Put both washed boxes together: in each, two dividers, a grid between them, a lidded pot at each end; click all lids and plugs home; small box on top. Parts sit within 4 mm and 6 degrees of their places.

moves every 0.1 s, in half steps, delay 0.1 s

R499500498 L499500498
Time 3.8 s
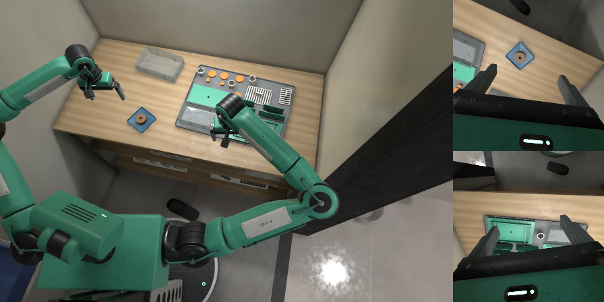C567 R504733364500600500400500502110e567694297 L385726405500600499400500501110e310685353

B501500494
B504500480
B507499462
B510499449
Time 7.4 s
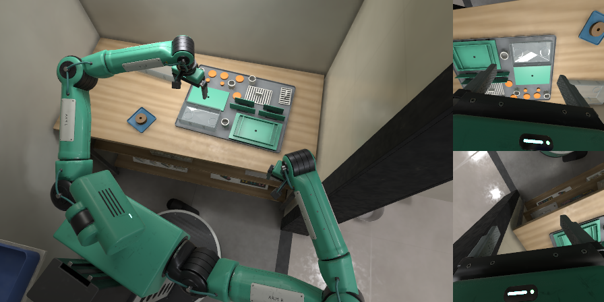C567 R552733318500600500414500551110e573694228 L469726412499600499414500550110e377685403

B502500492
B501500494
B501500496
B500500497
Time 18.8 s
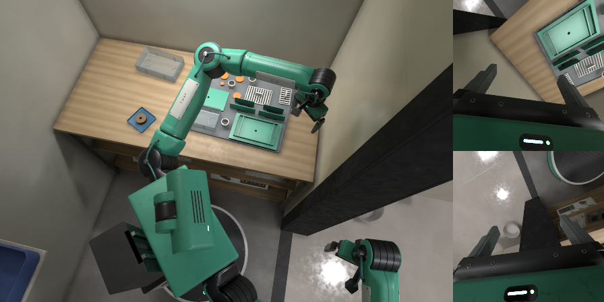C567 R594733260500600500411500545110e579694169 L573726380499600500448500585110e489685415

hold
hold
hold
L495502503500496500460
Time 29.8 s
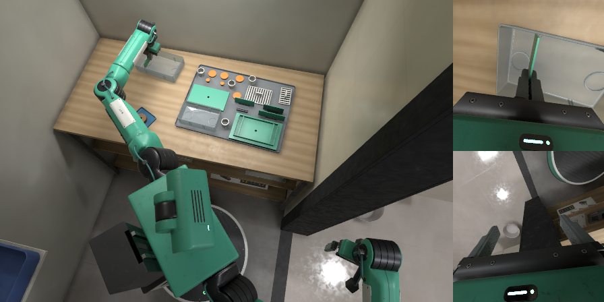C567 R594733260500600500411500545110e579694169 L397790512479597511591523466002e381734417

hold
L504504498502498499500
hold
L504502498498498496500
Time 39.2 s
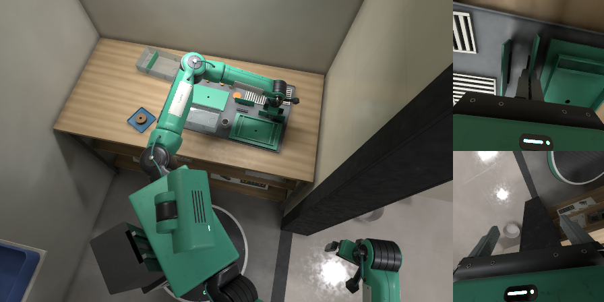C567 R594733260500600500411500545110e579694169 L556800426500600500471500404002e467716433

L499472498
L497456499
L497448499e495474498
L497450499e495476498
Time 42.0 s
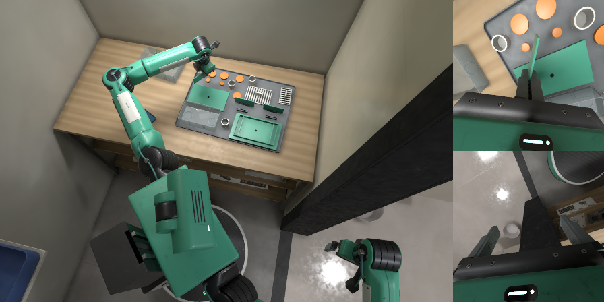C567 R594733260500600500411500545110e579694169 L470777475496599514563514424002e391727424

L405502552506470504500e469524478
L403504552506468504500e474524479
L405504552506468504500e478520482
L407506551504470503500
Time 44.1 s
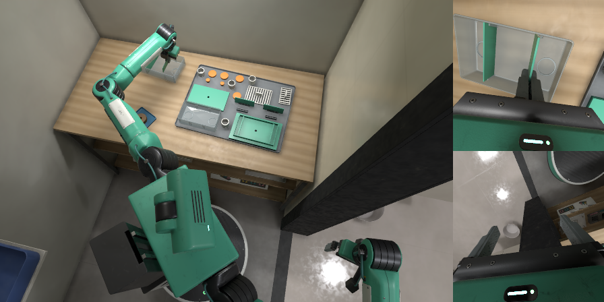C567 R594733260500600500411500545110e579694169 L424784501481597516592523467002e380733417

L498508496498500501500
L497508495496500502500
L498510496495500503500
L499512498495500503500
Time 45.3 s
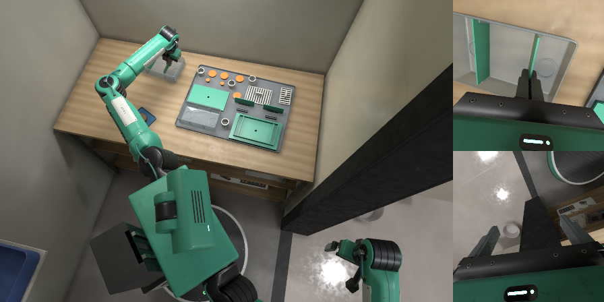C567 R594733260500600500411500545110e579694169 L424790501479597511591523466002e383731419

L504504498502498499500
L501504497499498498500
L501504497496498497500
L502504499496500496500
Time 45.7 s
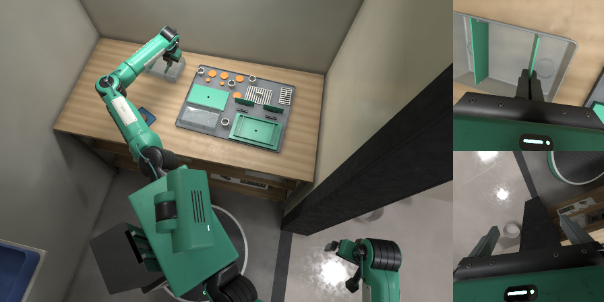C567 R594733260500600500411500545110e579694169 L424791501480597510592523467002e383731419

L502504499496504496500
L503504496496506496500
L503504496496506496500
L501504497494504492500e503508501
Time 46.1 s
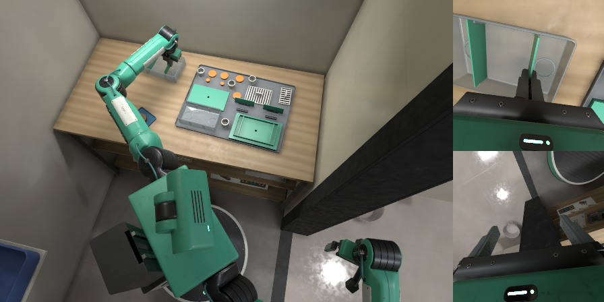C567 R594733260500600500411500545110e579694169 L425791501483598508591518464002e384731419

L499502498494502487500
L497502499493500486500
hold
hold
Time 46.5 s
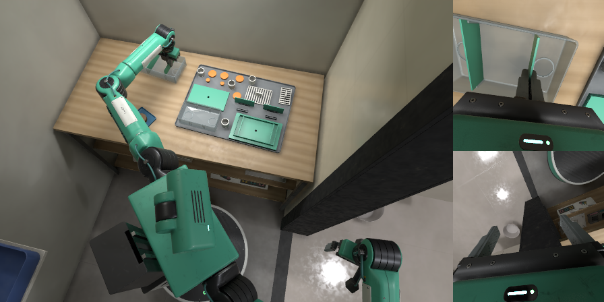C567 R594733260500600500411500545110e579694169 L425792501491600503592509463002e384732419

L497506499498500492500
L496514500494500483500
L496526500494500487500
L496530500497500495500
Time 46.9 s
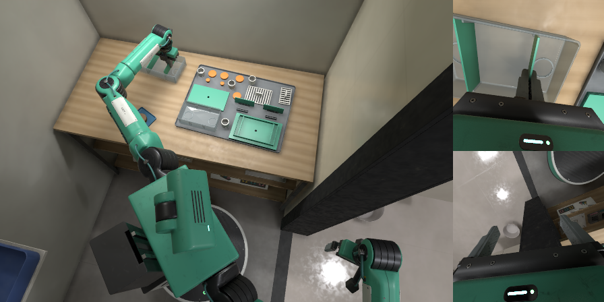C567 R594733260500600500411500545110e579694169 L424795501499600500593501463002e383732419

L497526499
L499520498
L499512498
L499506498
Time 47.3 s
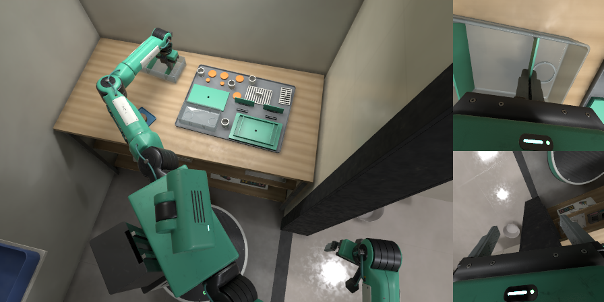C567 R594733260500600500411500545110e579694169 L424799501499600499593501463002e384732419

hold
L499502498
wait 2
L499502498500500500511
hold
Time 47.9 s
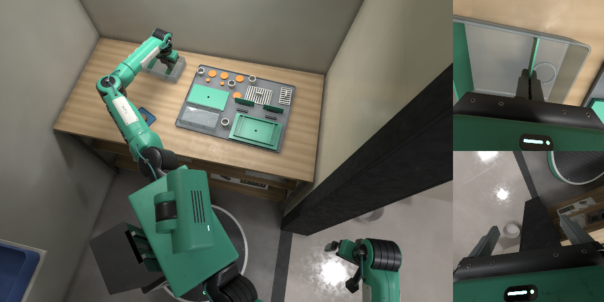C567 R594733260500600500411500545110e579694169 L424799501499600500593501463002e384732419

L499500498
hold
L499484498
L499458498
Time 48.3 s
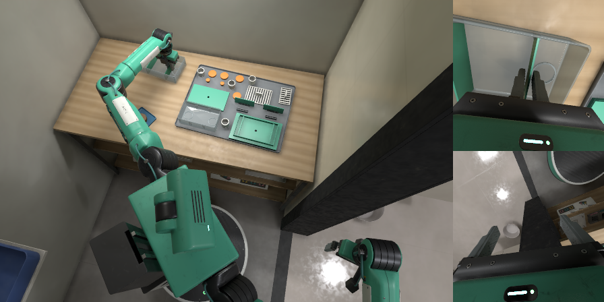C567 R594733260500600500411500545110e579694169 L424798501499600500593501463013e384732419

L512438492500504500500
L535432485500512500500
L560442477500522500509
L585464469500530500500
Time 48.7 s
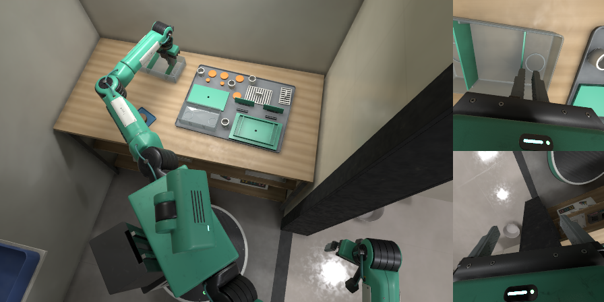C567 R594733260500600500411500545110e579694169 L429786499500600500590500457013e383731419

L596482464500534500500
L598490463500536500500
L596494464500536500500
L598498463500536500500
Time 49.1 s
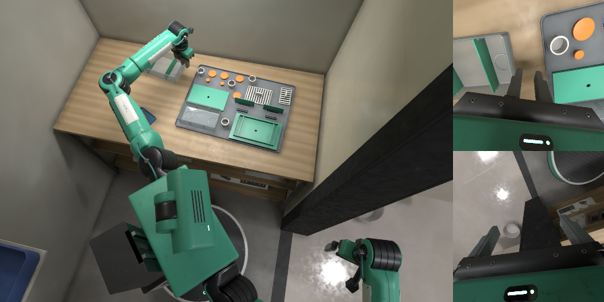C567 R594733260500600500411500545110e579694169 L450782492499600500577501436022e388728422

L599498462499536498500
L596498464499536498500
Re499500498 L597500465500536500500e550472524
L598500463500536500500e557468525
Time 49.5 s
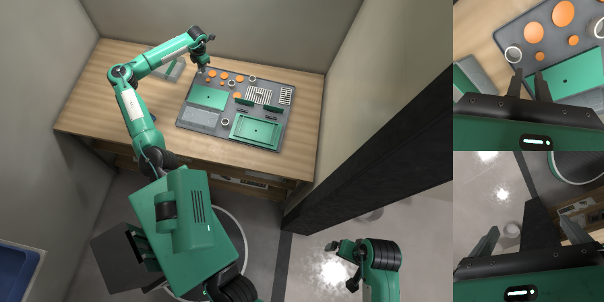C567 R594733260500600500411500545110e579694169 L471782484499600500556501417022e396724427

L599498465499536498500e561468523
L596504464499534498500
L598504463501534497500
L598504463502536499500
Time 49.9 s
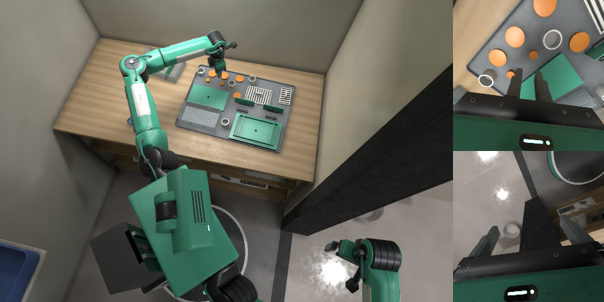C567 R594733260500600500411500545110e579694169 L495783475500600500530500404022e413716433

L598506463500536500500
L597508465500536500500
L599508465499536498500e583482510
L598508463499536498500e586482507
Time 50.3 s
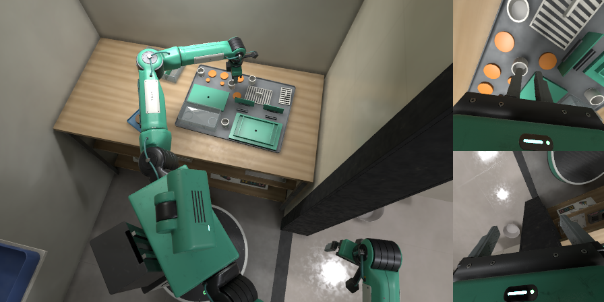C567 R594733260500600500411500545110e579694169 L516784468499600500503500400022e431713436

L598512463499536498500
L594516465502534499500
L582518468502530499500
L562520476500522500500
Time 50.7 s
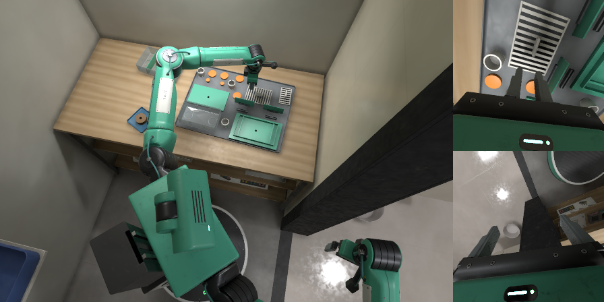C567 R594733260500600500411500545110e579694169 L536787460499600500478500403022e449712436

L536518487499514498500
L515510495
hold
hold
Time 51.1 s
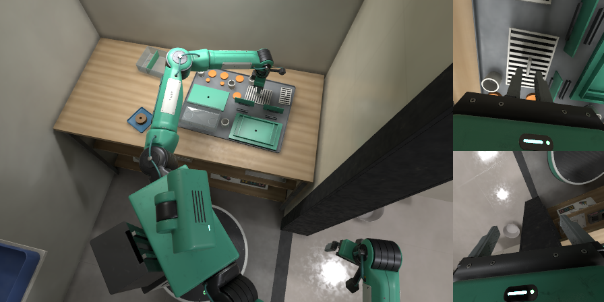C567 R594733260500600500411500545110e579694169 L541790458500600500472500404022e454713435

hold
L497524499
L496548497
L496554497
L499542498
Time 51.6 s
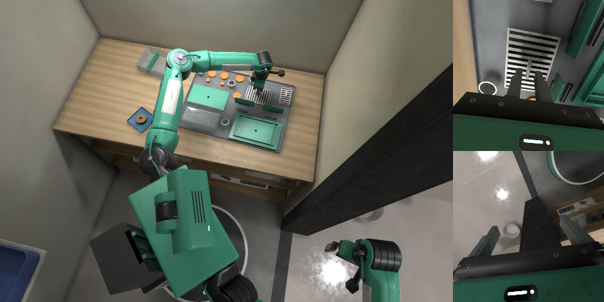C567 R594733260500600500411500545110e579694169 L541796458500600500472500404022e455716436

L499524498
hold
hold
L497500499500500500478
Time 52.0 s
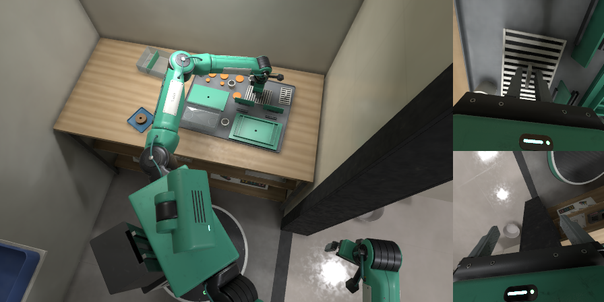C567 R594733260500600500411500545110e579694169 L541800458500600500472500404022e455717436

hold
hold
hold
L500498500
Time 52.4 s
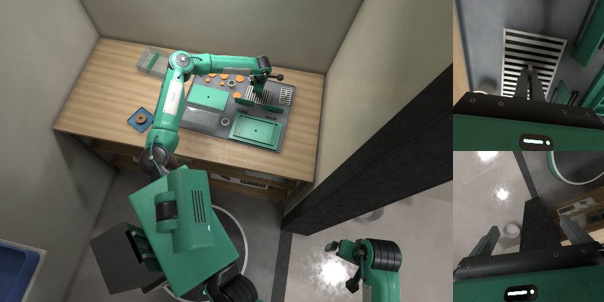C567 R594733260500600500411500545110e579694169 L541800458500600500472500404005e455717436

L499486498
L499472498e499482498
L497456499
L499446498
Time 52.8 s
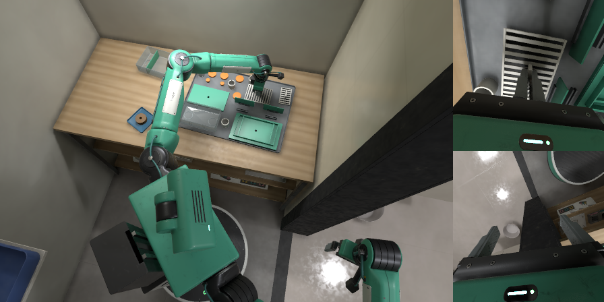C567 R594733260500600500411500545110e579694169 L541795458500600500472500404005e454714436

L497450499
L498460501
L500476500
L499492498
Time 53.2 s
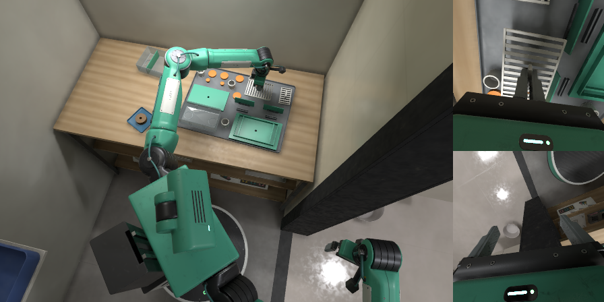C567 R594733260500600500411500545110e579694169 L541786458500600500472500404005e453711435

hold
hold
L473490509500492500500
L446480518500484500500
L422478527500476500500
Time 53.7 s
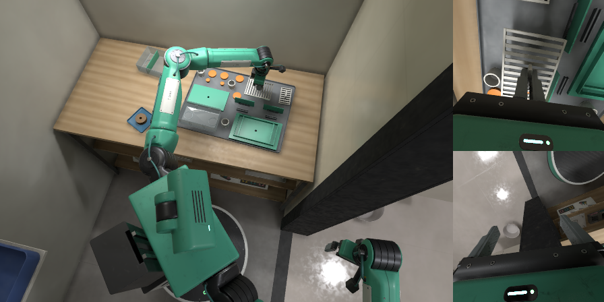C567 R594733260500600500411500545110e579694169 L538785459500600500476500403005e448711436

L409484532500470500500
L401488534500468500500e413500496
L397490535500466500500
L397490535500466500500
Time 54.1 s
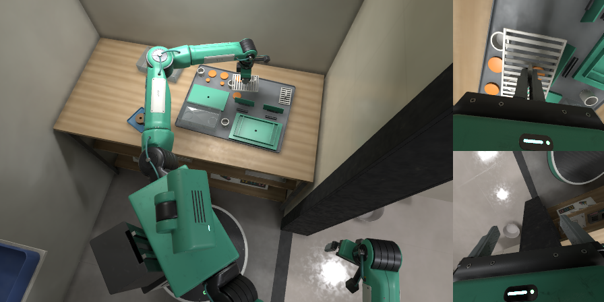C567 R594733260500600500411500545110e579694169 L521781466500600500494500400005e434711436

L397492535498468501500
L399494535498468501500
L397496535501466502500
L399496535501468502500
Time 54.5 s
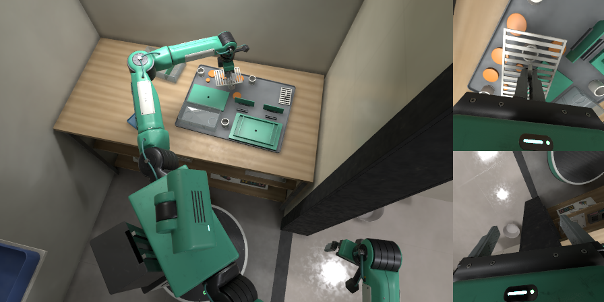C567 R594733260500600500411500545110e579694169 L496779475500600500522499403005e412717432

L397496535500468500500
L395496536500466500500
L399498535500466500500
L399498535501468502500
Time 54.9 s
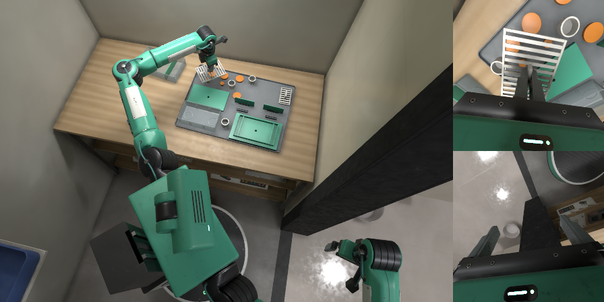C567 R594733260500600500411500545110e579694169 L474778483500600500546500411005e398723427

L397500535501468502500
L397502535500468500500
L399504535500466500500
L399506535501468502500
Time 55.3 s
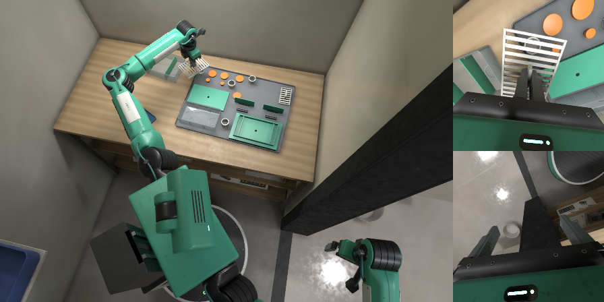C567 R594733260500600500411500545110e579694169 L452778491501600500566499425005e389728422

L397506535501468502500
L399508535500468500500e481520485
L401510534500466500500e485522487
L401512534500466500500
